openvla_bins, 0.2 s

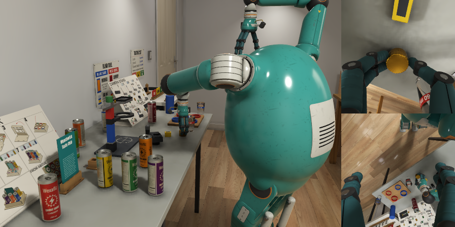R 368 -299 1384, 0 97 26, -77 17 -62, 126, tips 0 -75 146, 12 74 147, -12 74 147. L 65 95 1595, 0 97 26, -22 -25 94, 34, tips 0 26 146, 12 -25 147, -12 -26 147. Base. Camera 523, 0 -97 -25

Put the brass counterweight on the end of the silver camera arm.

128 128 128 128 128 128 255 128 128 128 128 128 128 128 128 128 128 128 128 128 128 128 38 128 125 127 128 129 128 128 130 127 128 128 128
